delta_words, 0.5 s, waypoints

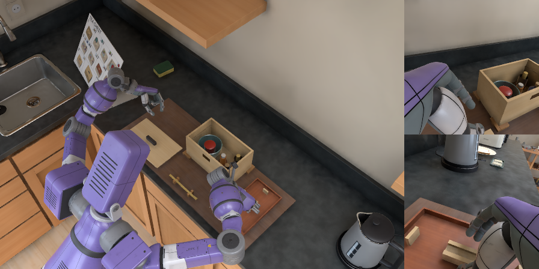R 205 1542 843, 27 93 26, 70 0 -72, 44, tips 15 17 125, 23 76 125, 7 77 125, -10 40 66. L -186 1362 1187, 33 81 -49, -83 0 -56, 14, tips 15 -26 124, 15 -67 126, 6 -43 74, -10 -40 66. Base. Camera 1596, 0 79 61, 100 -1 0

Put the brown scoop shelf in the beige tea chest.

R right 6 down 19 away 6 tipaway 0 open 1t500500500r500500500 L right 0 close 1t500499500i499501500m500500499r500500499 B500500500
